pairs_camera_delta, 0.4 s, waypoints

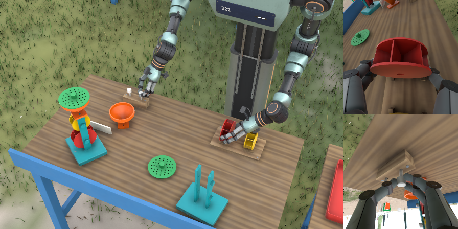R -139 -102 1921, -48 76 44, 45 65 -62, 12, tips 0 -15 146, 12 14 147, -12 14 147. L 245 82 1784, -75 39 54, 39 -40 83, 92, tips 0 56 146, 12 -54 147, -12 -52 147. Base. Camera 2153, -1 -69 -72

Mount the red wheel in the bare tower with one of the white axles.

R: position x=+0 y=+1 z=+0 rotation rx=+0.5 ry=+0.0 rz=+0.0 grip=-12 thumb thumb_x=+0 thumb_y=+14 thumb_z=-5 index index_x=+0 index_y=-10 index_z=-3 middle middle_x=+0 middle_y=-10 middle_z=-3 | L: position x=+1 y=-1 z=+0 rotation rx=+0.1 ry=+0.0 rz=+0.7 grip=-6 thumb thumb_x=+0 thumb_y=-5 thumb_z=+0 index index_x=+0 index_y=+3 index_z=+0 middle middle_x=+0 middle_y=+4 middle_z=+0 | base forward=+0 left=+0 turn_left=+0.0
